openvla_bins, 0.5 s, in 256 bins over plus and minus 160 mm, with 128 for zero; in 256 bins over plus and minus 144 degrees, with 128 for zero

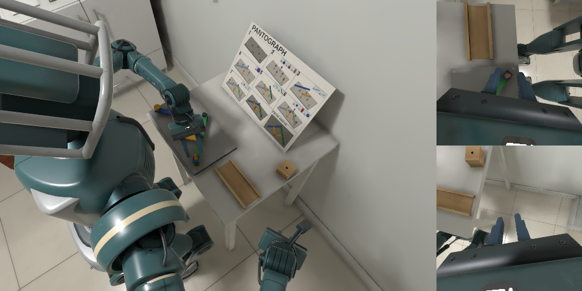R 190 264 779, 29 6 96, 86 42 -29, 24. L -83 21 941, 20 83 51, -94 31 -14, 36. Base. Camera 928, -4 -50 -87

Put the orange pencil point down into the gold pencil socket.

128 128 128 128 128 128 57 96 36 155 127 115 106 83 128 128 128
